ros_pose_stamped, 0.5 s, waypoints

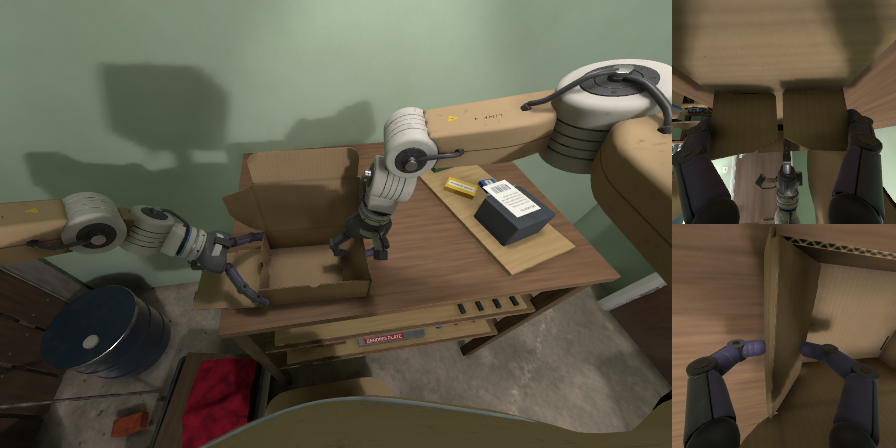R 405 -100 37, 3 19 -98, 1 98 19, 35, tips 0 -27 131, 0 24 131. L 407 97 37, -1 -73 -68, 100 -2 1, 126, tips 0 77 144, 0 -85 138. Base. Head -9 50. Camera 96 -10 541, 63 -10 -77, -15 -99 0
right_pose: {position: {x: 0.4052, y: -0.0999, z: 0.0370}, orientation: {x: 0.005, y: 0.995, z: 0.095, w: 0.016}}
right_gripper: {position: 0.0346}
right_thumb: {thumb_x: 0.0000, thumb_y: -0.0267, thumb_z: 0.1314}
right_index: {index_x: 0.0000, index_y: 0.0244, index_z: 0.1310}
left_pose: {position: {x: 0.4067, y: 0.0970, z: 0.0372}, orientation: {x: 0.655, y: 0.640, z: -0.284, w: 0.283}}
left_gripper: {position: 0.1261}
left_thumb: {thumb_x: 0.0000, thumb_y: 0.0772, thumb_z: 0.1438}
left_index: {index_x: 0.0000, index_y: -0.0854, index_z: 0.1383}
base: {forward: 0.0000, left: 0.0000, turn_left: 0.000}
head: {pan: -0.149, tilt: 0.881}

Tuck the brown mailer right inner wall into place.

right_pose: {position: {x: 0.4085, y: -0.1013, z: 0.0156}, orientation: {x: 0.009, y: 0.983, z: -0.002, w: 0.182}}
right_gripper: {position: 0.0290}
right_thumb: {thumb_x: 0.0000, thumb_y: -0.0232, thumb_z: 0.1303}
right_index: {index_x: 0.0000, index_y: 0.0236, index_z: 0.1304}
left_pose: {position: {x: 0.4067, y: 0.0963, z: 0.0377}, orientation: {x: 0.653, y: 0.643, z: -0.285, w: 0.281}}
left_thumb: {thumb_x: 0.0000, thumb_y: 0.0665, thumb_z: 0.1477}
left_index: {index_x: 0.0000, index_y: -0.0696, index_z: 0.1450}
base: {forward: 0.0000, left: -0.0001, turn_left: 0.000}
head: {pan: -0.146, tilt: 0.880}
